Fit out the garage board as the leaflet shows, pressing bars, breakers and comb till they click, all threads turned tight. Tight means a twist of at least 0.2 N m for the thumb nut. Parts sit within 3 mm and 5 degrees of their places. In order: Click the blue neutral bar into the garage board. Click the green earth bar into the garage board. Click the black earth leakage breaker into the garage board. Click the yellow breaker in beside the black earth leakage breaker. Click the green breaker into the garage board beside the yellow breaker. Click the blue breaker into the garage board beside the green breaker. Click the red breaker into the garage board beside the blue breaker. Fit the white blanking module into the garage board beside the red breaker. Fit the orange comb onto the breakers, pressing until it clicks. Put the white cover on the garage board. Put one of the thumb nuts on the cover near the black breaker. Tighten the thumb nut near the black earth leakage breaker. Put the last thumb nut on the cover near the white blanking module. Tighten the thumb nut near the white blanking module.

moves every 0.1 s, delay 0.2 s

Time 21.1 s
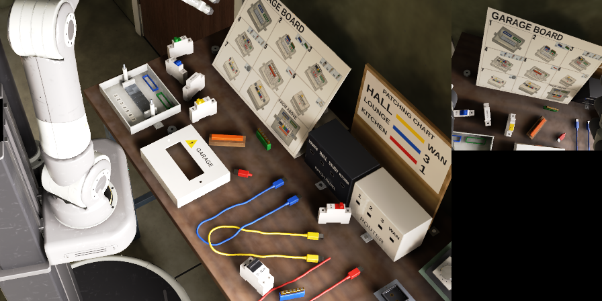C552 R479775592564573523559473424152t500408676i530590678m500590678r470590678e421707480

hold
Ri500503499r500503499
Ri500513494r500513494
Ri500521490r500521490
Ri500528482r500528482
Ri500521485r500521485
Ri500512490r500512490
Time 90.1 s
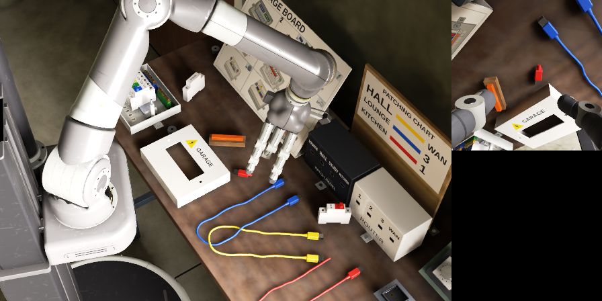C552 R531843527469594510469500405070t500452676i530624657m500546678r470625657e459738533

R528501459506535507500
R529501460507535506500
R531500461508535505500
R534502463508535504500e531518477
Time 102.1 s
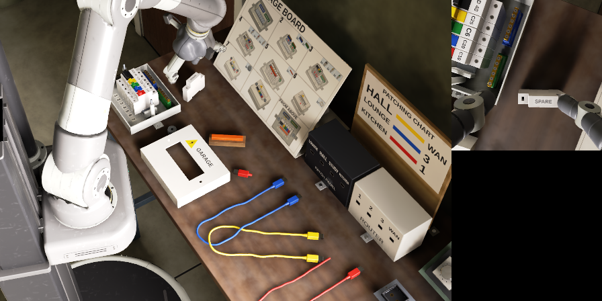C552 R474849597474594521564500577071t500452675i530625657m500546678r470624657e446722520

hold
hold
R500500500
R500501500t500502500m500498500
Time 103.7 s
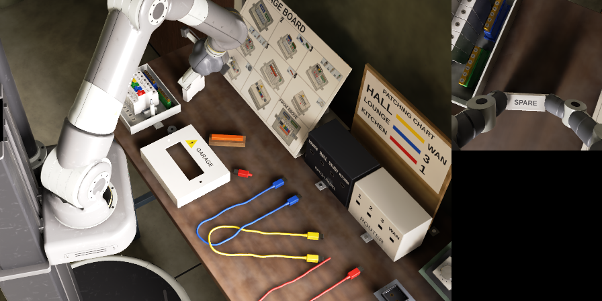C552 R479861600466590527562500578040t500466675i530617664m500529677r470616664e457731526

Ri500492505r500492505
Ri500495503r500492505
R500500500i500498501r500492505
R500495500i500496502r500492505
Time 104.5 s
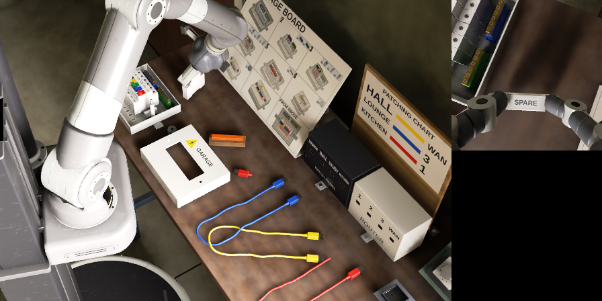C552 R479857600466590527562500578040t500467675i530603673m500529677r470599675e456729525

R470460482499509500500i500496502r500499500
R458472475499512500500i500495502
R451486470500514500500
R453497470500514501500r500498501
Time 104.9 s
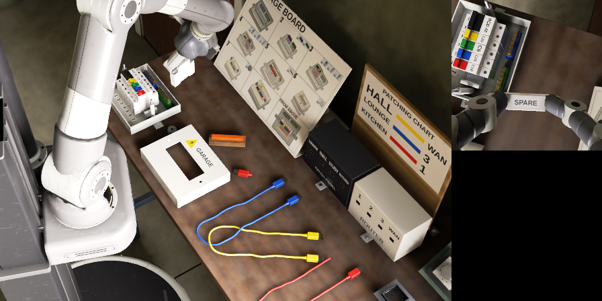C552 R469839594470590531570499571040t500467675i530599675m500529677r470598675e446718512

R459502473500512501500
R471505481499508500500
R485506489499504500500
R495505496
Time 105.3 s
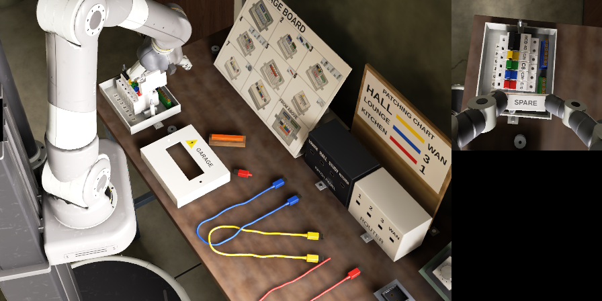C552 R450838582476590537583499556039t500467675i530595676m500529677r470596676e432709494

hold
hold
hold
R499511500t500516496i500502499m500477493r500501499
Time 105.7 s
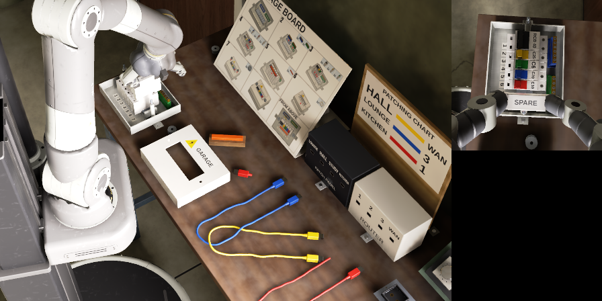C552 R448840580477590537584500554039t500467675i530595676m500529677r470596676e430709492

R498523501500501500500t500529489i500505498m500458481r500505497
R498526502t500542480i500504498m500441464r500504498
R498524502t500542479i500501500m500441463r500501499
R499518501t500543479i500498501m500441463r500498501e505505516
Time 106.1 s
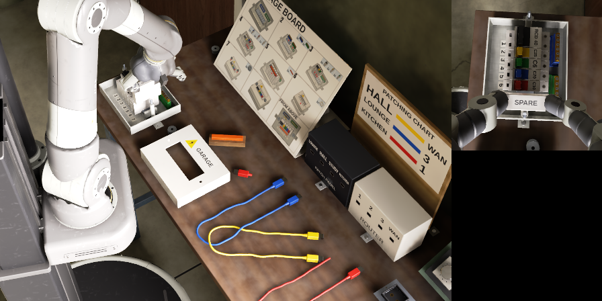C552 R447846580477590536585500553038t500467675i530597675m500529677r470598675e432710496

R499512500t500542480i500497501r500496502e502504511
R499509500i500497501m500440463
R500508500
hold
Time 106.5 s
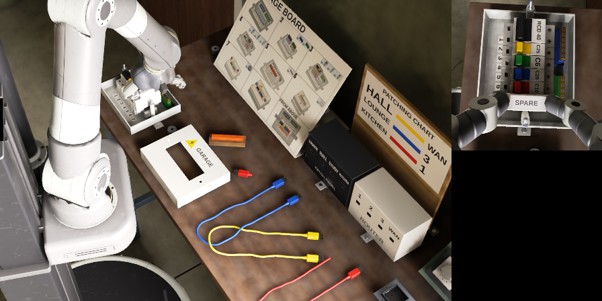C552 R447854581477590536585500553037t500468675i530596676m500529677r470596675e434712503

R500501500
hold
hold
R500505500
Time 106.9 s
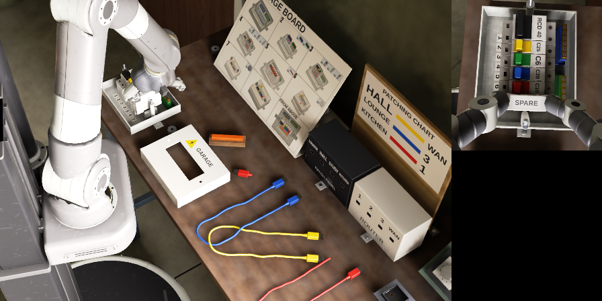C552 R447855581477590537585500553037t500468675i530595676m500529677r470595676e436713504

R500509500
R500510500
R500508500
R499508499
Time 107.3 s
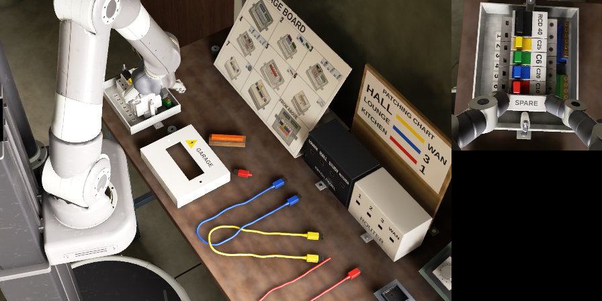C552 R447858581477590536585500553037t500468675i530595676m500529677r470595676e437714506

R500509500
R500511500
R500514500
R500514500
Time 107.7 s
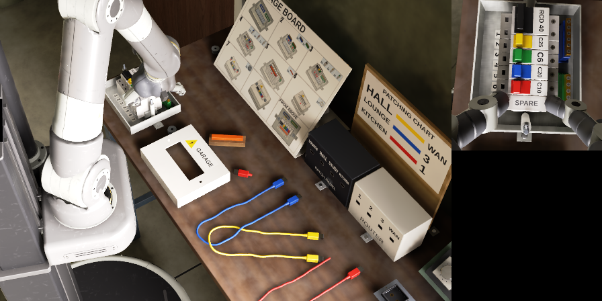C552 R447860581477590537585500553037t500469674i530595676m500529677r470595676e438715508

hold
hold
R500517500
R500519500
R500520500
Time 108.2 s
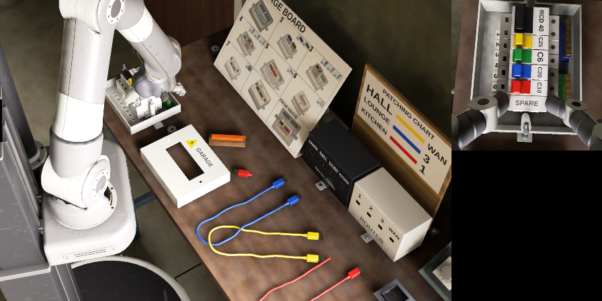C552 R447860581476590537585500553037t500469674i530595676m500529677r470595676e439715508

hold
hold
R500508500t500537484i500499501m500445470r500498500
R500499500t500532488i500498501m500451476r500498501
R500497500t500527491m500458482
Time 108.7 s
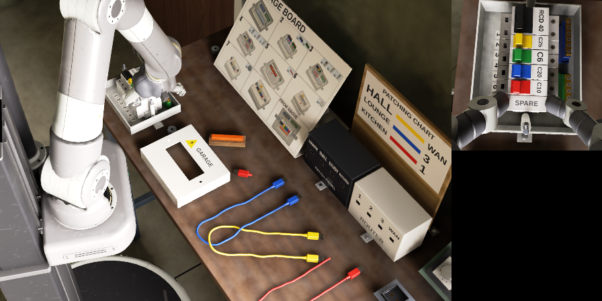C552 R447860581476590537585501553037t500469674i530595676m500529676r470595676e439715508

Rt500524492m500463485
Rt500522493m500467487
Rt500520494i500501500m500469489
Rt500515496m500477493
